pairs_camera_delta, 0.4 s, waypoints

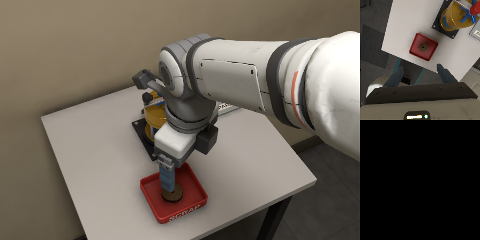R 8 73 713, -3 63 77, 55 -63 54, 89. Camera 763, 3 -64 -77

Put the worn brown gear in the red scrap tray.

position x=+18 y=+10 z=-36 rotation rx=-0.1 ry=+0.1 rz=-0.6 grip=+21
